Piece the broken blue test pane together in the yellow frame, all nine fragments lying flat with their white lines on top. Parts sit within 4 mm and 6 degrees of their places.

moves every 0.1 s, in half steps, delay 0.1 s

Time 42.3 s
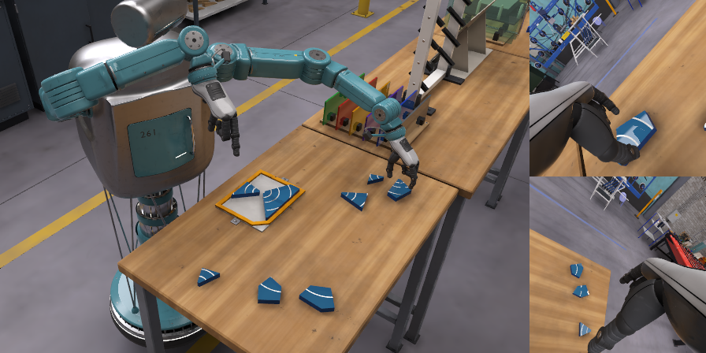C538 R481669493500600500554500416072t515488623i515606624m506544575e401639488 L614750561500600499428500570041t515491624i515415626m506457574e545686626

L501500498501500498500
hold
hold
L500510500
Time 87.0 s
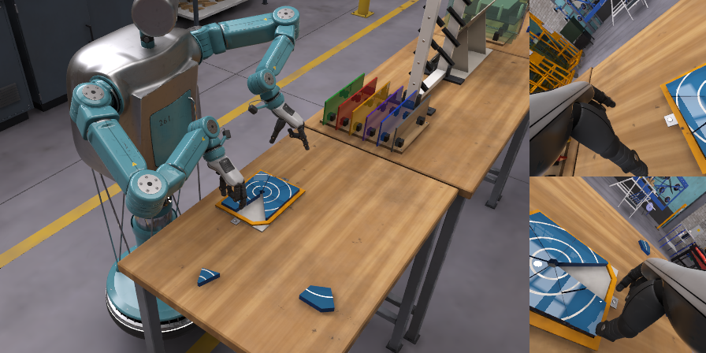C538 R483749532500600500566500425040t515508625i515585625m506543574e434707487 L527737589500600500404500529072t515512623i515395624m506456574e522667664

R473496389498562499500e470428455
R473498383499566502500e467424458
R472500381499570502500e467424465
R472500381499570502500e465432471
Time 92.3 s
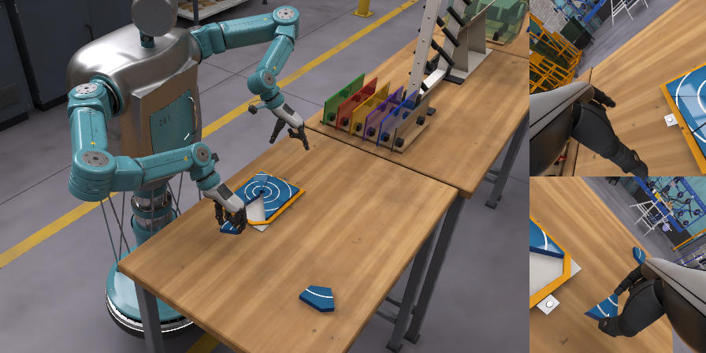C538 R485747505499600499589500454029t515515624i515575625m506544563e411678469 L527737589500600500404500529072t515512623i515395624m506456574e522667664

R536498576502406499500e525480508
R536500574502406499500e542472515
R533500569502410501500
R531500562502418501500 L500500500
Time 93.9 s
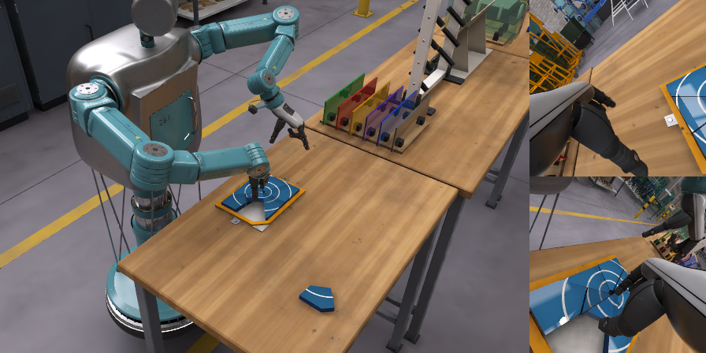C538 R503750545501600500530500596029t515515624i515575625m506544563e440684485 L527737589500600500404500529072t515512623i515395624m506456574e522667664

hold
R499500498
hold
R501500498
R500500500499500502500
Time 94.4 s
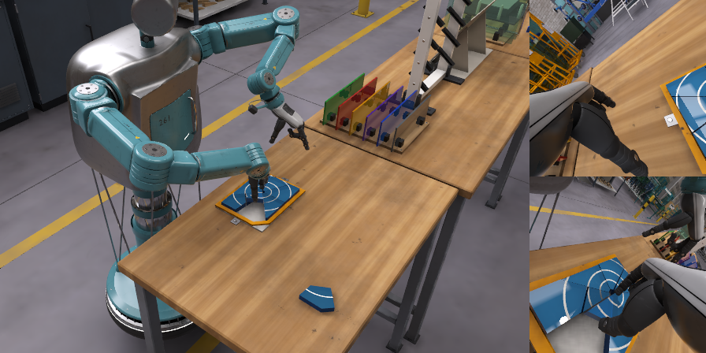C538 R503750544501600500530500595029t515515624i515575625m506544563e440684484 L527737589500600500404500529072t515512623i515395624m506456574e522667664

hold
R500500500
hold
R502504501
R501506502
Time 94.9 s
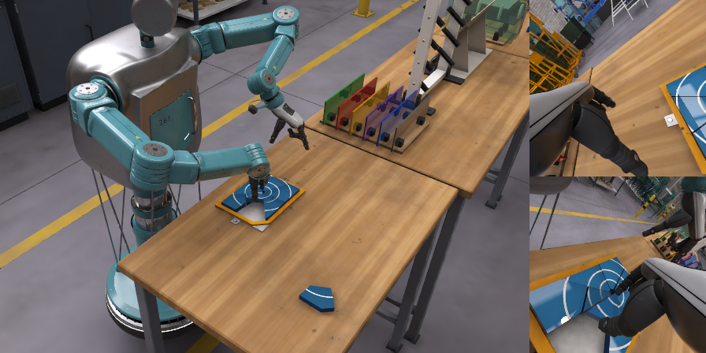C538 R503750544500600500530500595029t515515624i515575625m506544563e440684485 L527737589500600500404500529072t515512623i515395624m506456574e522667664

R501508502
R500510500
R500512500
R500512500
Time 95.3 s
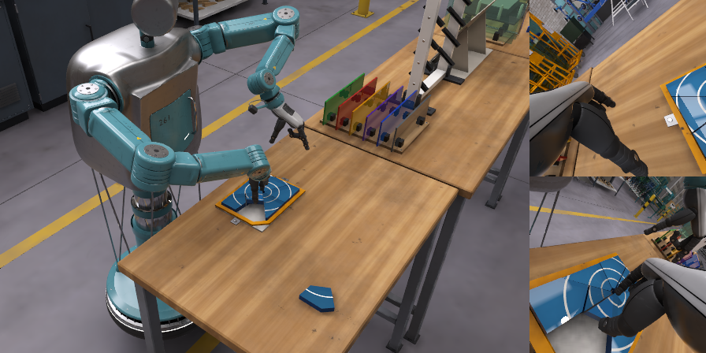C538 R503752545500600500530500595029t515515624i515575625m506544563e440685485 L527737589500600500404500529072t515512623i515395624m506456574e522667664

R500510500e502500501
R500508500e502498501
R501506502e501500502
R503506505e505502506
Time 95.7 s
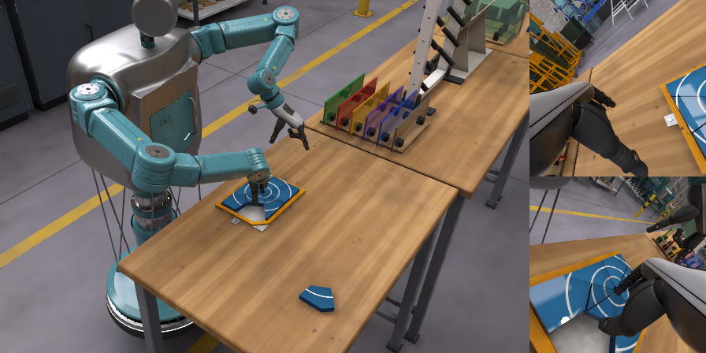C538 R503754545500600500530500595029t515515624i515575625m506544563e441685485 L527737589500600500404500529072t515512623i515395624m506456574e522667664

R503508505
hold
hold
hold
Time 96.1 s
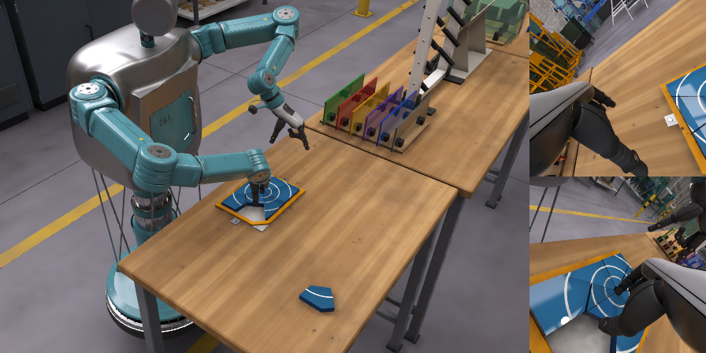C538 R503756545500600500530500595029t515515624i515575625m506544563e441686486 L527737589500600500404500529072t515512623i515395624m506456574e522667664

hold
Rt501511499i502490498
R501502498t500504500i500496500
R499500498t500499500i500501500
R499500498t500499500
Rt500498500i500502500
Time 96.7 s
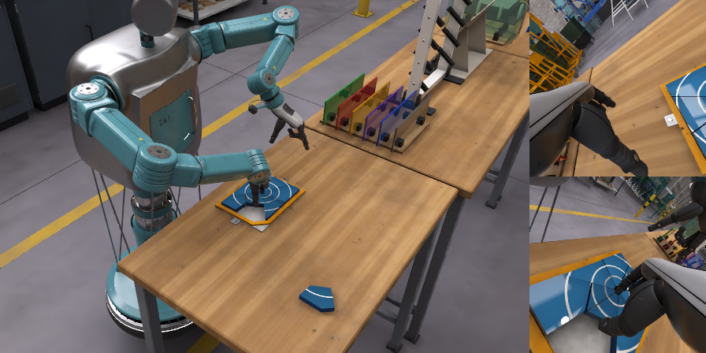C538 R503756545500600500530500595031t515514624i515576626m506544563e441686486 L527737589500600500404500529072t515512623i515395624m506456574e522667664

Rt500498500i500502500
R500498500t500497500i500503500
R500482500t500498500i500503500
R497466495500502500500i499503500
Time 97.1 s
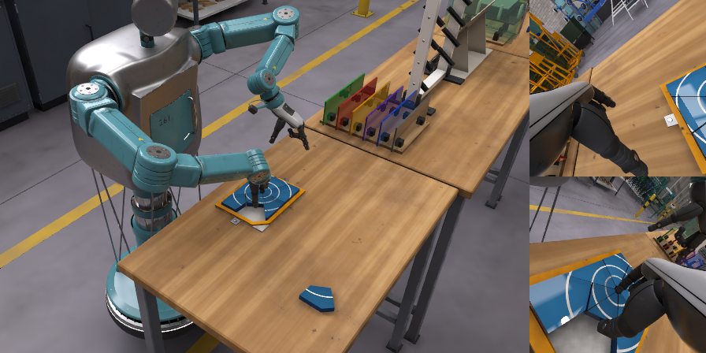C538 R503755545500600500530500595035t515511624i515579626m506544563e441686486 L527737589500600500404500529072t515512623i515395624m506456574e522667664

R487462475500506500500t501495500i500508500m500499505
R475466453500512500500t500492500i500510500m500500506
R463476428500518500500t500493500m500500506e439478454
R455486413502520501500t500496500m500500506e423480449
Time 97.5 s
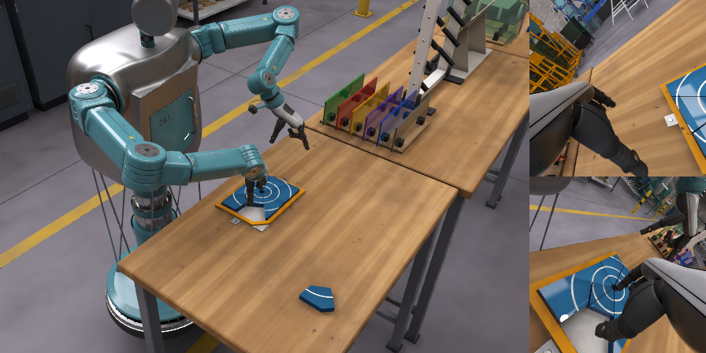C538 R500748538500600499536500593046t515505625i515589626m506544568e436682481 L527737589500600500404500529072t515512623i515395624m506456574e522667664

R447496400502524501500m500500505e409488449
R443500391500526500500e399494455
R441500386500528500500m500500502e397496462
R441500386500528500500e398498471
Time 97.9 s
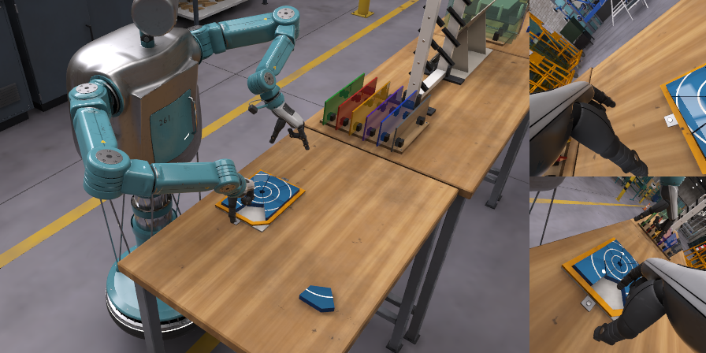C538 R489747517501600500552500586049t515503625i515590626m506544573e418679471 L527737589500600500404500529072t515512623i515395624m506456574e522667664

R441502386499528502500e404502479
R443500386499526502500e410500487
R441500386499526502500e412502494
R441500386500528500500e416502500
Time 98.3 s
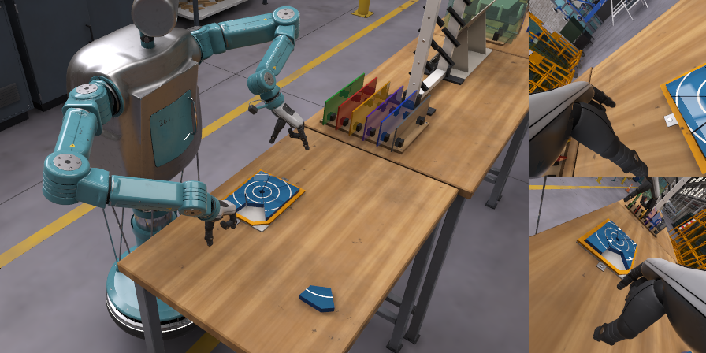C538 R477747493500600500567500574049t515503625i515590626m506544574e397679466 L527737589500600500404500529072t515512623i515395624m506456574e522667664

R441502386500528500500e428502503
R441502386499528502500e440500505
R441500386499528502500
R441500386499528502500
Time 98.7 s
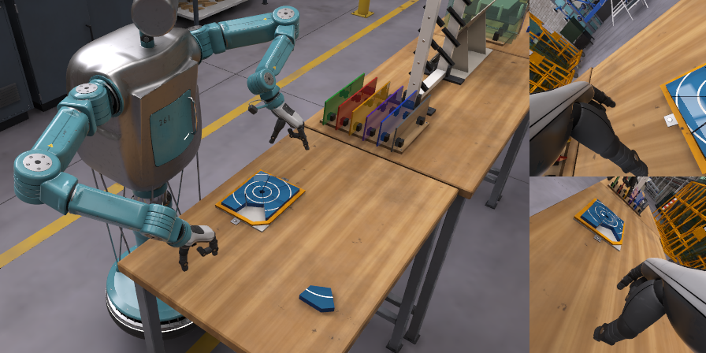C538 R464747469500600501581500559049t515503625i515590626m506544574e381679466 L527737589500600500404500529072t515512623i515395624m506456574e522667664

R441500386498528499500
R441500386498528499500
R441500386499528502500
R442500388499526502500
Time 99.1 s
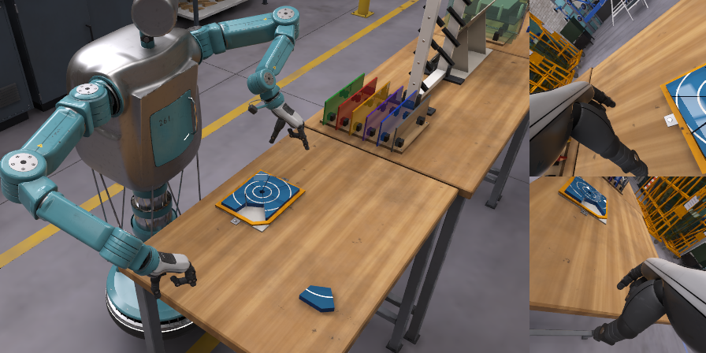C538 R452747445501600500591499541049t515503625i515590626m506544574e373680468 L527737589500600500404500529072t515512623i515395624m506456574e522667664

R448500396500524500500
R451500406498524499500e516500495
R460500419498520501500e522500496
R467500431498516501500e526500497
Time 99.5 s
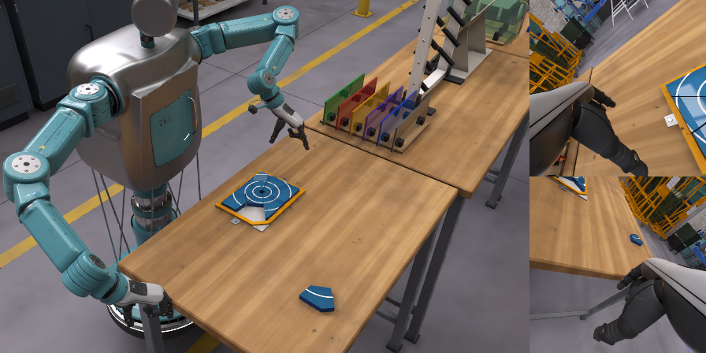C538 R441747424500600500597499524049t515503625i515590626m506544574e375681467 L527737589500600500404500529072t515512623i515395624m506456574e522667664

R472502448500514500500
R479500460500510500500
R488502478
hold
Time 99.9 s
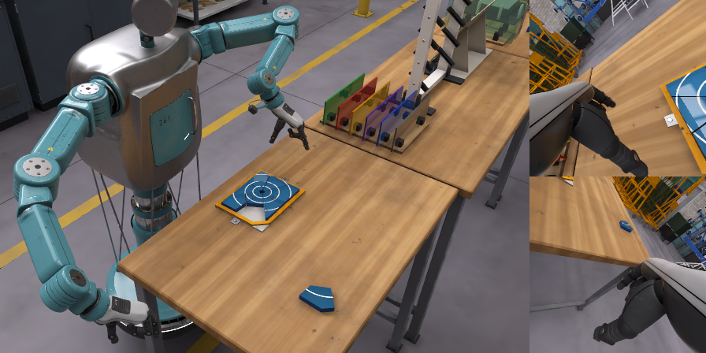C538 R436747414500600501599499516049t515503625i515590626m506544574e380682467 L527737589500600500404500529072t515512623i515395624m506456574e522667664

R501500498
hold
hold
B500499502
R500500500500502500500 B498495508
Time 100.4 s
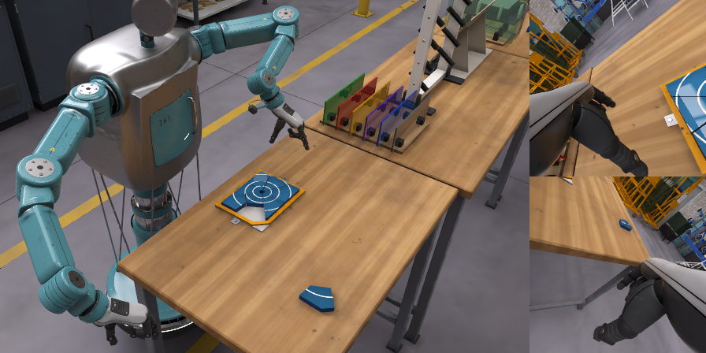C538 R436747413500600500599500516049t515503625i515590626m506544574e381682466 L527737589500600500404500529072t515512623i515395624m506456574e522667664

R500500500 B495490518
B492485529
B490480538
B488475546
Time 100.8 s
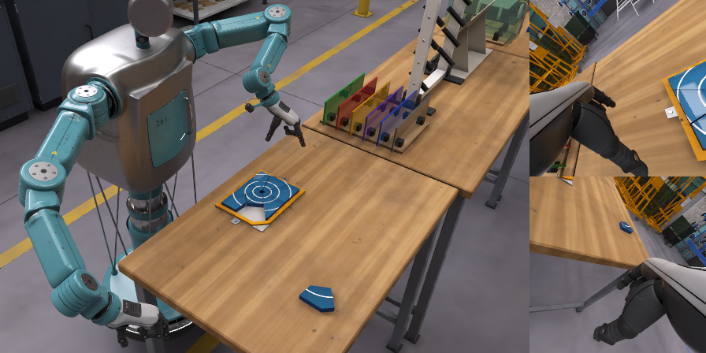C538 R444747412500600500598500522049t515503625i515590626m506544574e384682463 L523737594500600500403500523072t515512623i515395624m506456574e515667668

B486470554
B485467561
B484464567
B483461572
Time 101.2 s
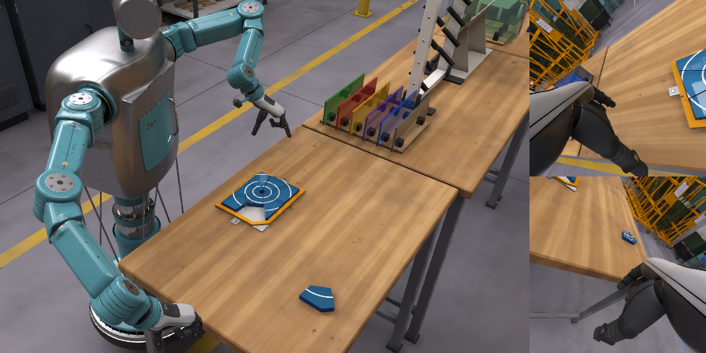C538 R464747413500600500592500538049t515503625i515590626m506544574e396682453 L510737605500600500400500506072t515512623i515395624m506456574e493667676

B482459576
B481457578
B480456579
B481456580
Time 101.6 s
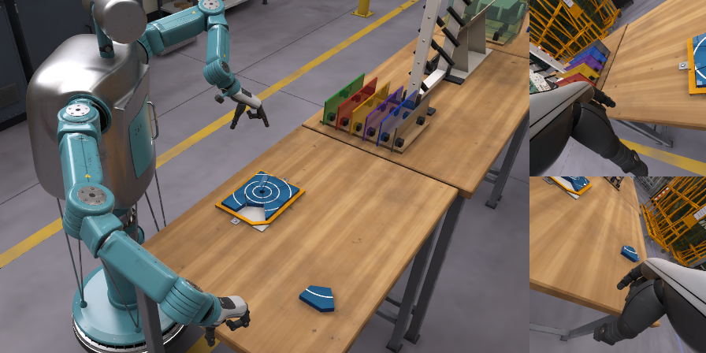C538 R491747419500600500581500559049t515503625i515590626m506544574e415682443 L491737617500600500402500482072t515512623i515395624m506456574e458667682

B481457580
B482458577
B482460574
B483462569
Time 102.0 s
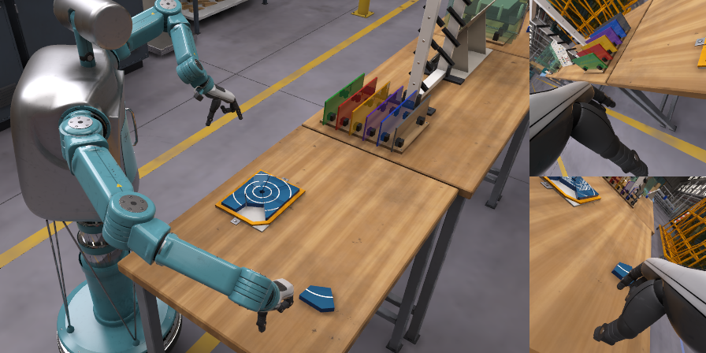C538 R516747431500600500565500576049t515503625i515590626m506544574e437682436 L469737624500600500409500460072t515512623i515395624m506456574e422667679

B485465564
B486469557
B488474550
B489478542
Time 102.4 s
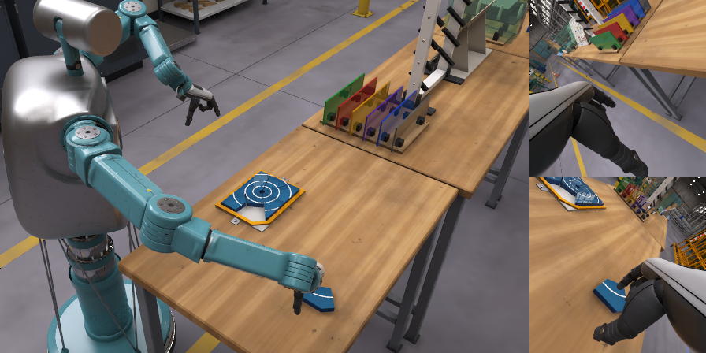C538 R533747445500600500549500587049t515503625i515590626m506544574e456682435 L452737626500600500418500443072t515512623i515395624m506456574e393667670

B491483533
B494488523
B497493514
hold
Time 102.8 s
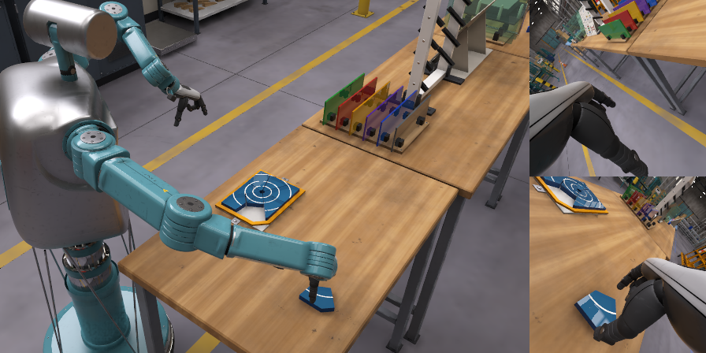C538 R541747453500600500541500591049t515503625i515590626m506544574e465682436 L443737625500600500423500436072t515512623i515395624m506456574e379667663

hold
hold
hold
R500514500
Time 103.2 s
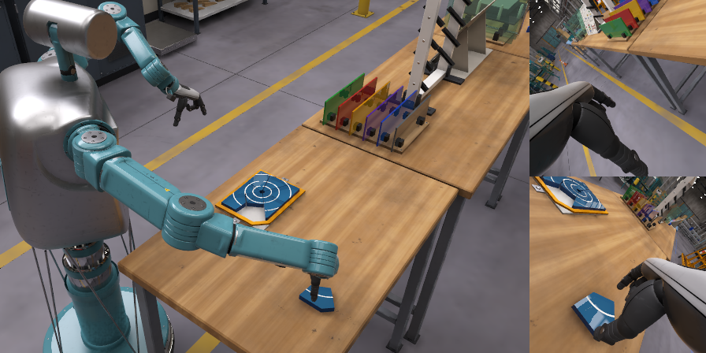C538 R541747454500600500541500591049t515503625i515590626m506544574e466682437 L443737626500600500424500436072t515512623i515395624m506456574e377667663

R500528500
R500538500
R498540499
R498536499
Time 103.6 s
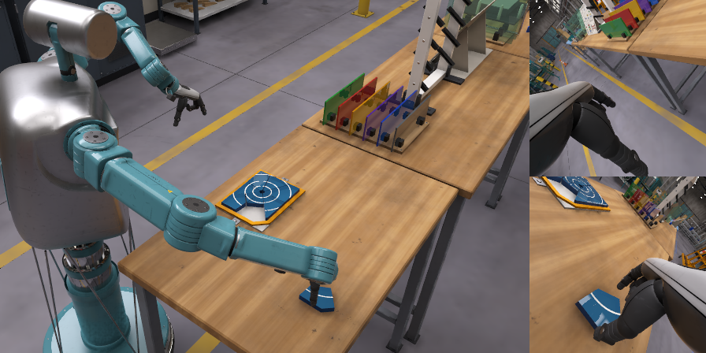C538 R541753454500600500541500591049t515503625i515590626m506544574e467684438 L443737626500600500424500436072t515512623i515395624m506456574e377667663

R500526500
R500514500
hold
hold
